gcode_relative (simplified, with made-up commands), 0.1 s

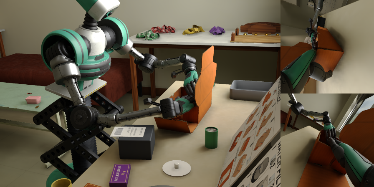R 551 -79 752, -7 50 -86, 19 86 48, 28, tips 50 106 74, 26 144 97, 4 154 102, -18 145 98, -41 125 82. L 578 105 767, 57 -19 -80, 13 98 -14, 22, tips 15 -28 124, 21 -65 125, 4 -65 125, -13 -66 121, -28 -68 109. Base. Camera 911 -1264 1311, -39 85 -34, 92 40 -6

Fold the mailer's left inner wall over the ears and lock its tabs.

T1 G91 G1 X0.0 Y0.0 Z0.0 A0.0 B0.0 C0.0 S28.3
T1 M100 (little) 1.1 -1.1 1.7
T2 G91 G1 X-0.9 Y0.5 Z16.8 A0.0 B0.0 C0.0 S22.0
